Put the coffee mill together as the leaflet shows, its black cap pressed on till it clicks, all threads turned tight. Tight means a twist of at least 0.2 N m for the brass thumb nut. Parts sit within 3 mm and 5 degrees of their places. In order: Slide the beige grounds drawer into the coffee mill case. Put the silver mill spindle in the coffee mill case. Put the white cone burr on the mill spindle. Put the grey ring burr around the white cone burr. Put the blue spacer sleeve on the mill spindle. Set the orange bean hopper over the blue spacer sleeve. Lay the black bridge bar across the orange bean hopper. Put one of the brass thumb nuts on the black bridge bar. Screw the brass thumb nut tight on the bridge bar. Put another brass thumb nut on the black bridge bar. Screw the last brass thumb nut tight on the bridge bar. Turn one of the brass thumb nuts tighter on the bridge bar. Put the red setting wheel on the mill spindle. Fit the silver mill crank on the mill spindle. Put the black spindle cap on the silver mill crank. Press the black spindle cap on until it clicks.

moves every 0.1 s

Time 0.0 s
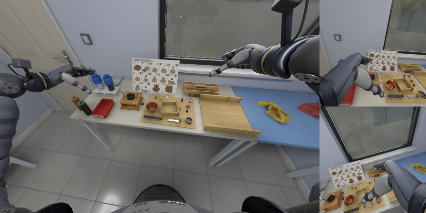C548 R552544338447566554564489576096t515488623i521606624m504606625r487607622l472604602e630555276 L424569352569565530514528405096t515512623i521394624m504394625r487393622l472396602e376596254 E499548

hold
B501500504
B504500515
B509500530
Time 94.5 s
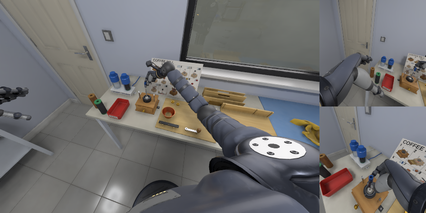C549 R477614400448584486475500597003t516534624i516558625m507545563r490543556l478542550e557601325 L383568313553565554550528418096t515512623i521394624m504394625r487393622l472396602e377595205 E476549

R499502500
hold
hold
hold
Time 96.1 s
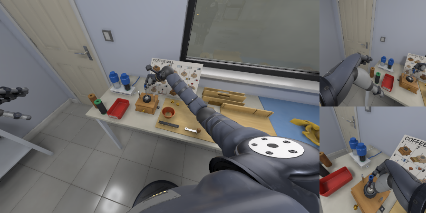C549 R476620400447584487475500597003t516534624i516558625m507545563r490543556l478542550e556603323 L383568313553565554550528418096t515512623i521394624m504394625r487393622l472396602e377595205 E476549

R501506500
R501506500
R500505500
R500504500
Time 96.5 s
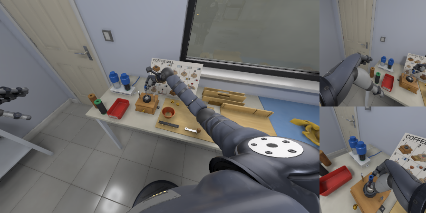C549 R476622400447584487475500597003t516534624i516558625m507545563r490543556l478542550e556604323 L383568313553565554550528418096t515512623i521394624m504394625r487393622l472396602e377595205 E476549

R500505500
R500505500t501512496
R500505499
R500505499
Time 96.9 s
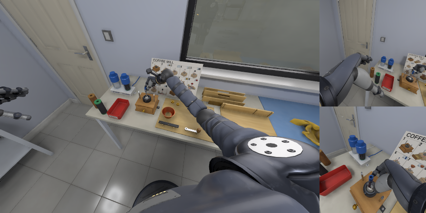C549 R476624400447584487475500597002t516534624i516558625m507545563r490543556l478542550e556605322 L383568313553565554550528418096t515512623i521394624m504394625r487393622l472396602e377595205 E476549

R500505500
R500505500
R500505500
R500505500
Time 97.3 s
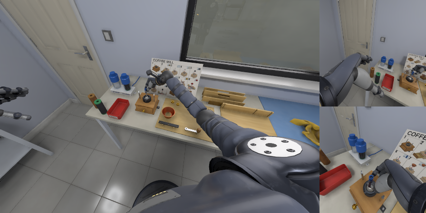C549 R476627400447584487475500597002t516534624i516558625m507545563r490543556l478542550e556606321 L383568313553565554550528418096t515512623i521394624m504394625r487393622l472396602e377595205 E476549

R500505500
R500505500
R500505500
R500505500
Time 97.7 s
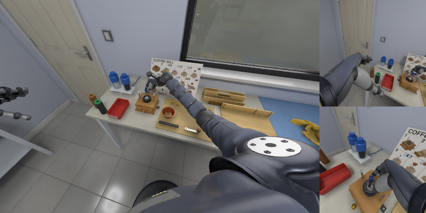C549 R476629400448584487475500597002t516534624i516558625m507545563r490543556l478542550e556606321 L383568313553565554550528418096t515512623i521394624m504394625r487393622l472396602e377595205 E476549

R500505500
R500505500
R500505500
R500505500
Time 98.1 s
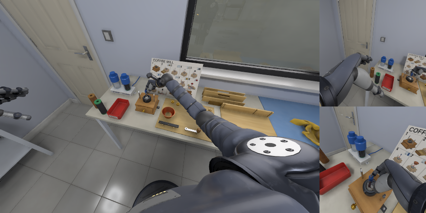C549 R476631400447584487475500597003t516534624i516558625m507545563r490543556l478542550e556607320 L383568313553565554550528418096t515512623i521394624m504394625r487393622l472396602e377595205 E476549

R500506499
R500506499
R500505500
R500505500
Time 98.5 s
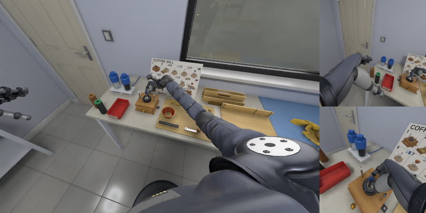C549 R476634400447584487475500597002t516534624i516558625m507545563r490543556l478542550e555607320 L383568313553565554550528418096t515512623i521394624m504394625r487393622l472396602e377595205 E476549

R500505500
R500505500
R500505500
R501505500
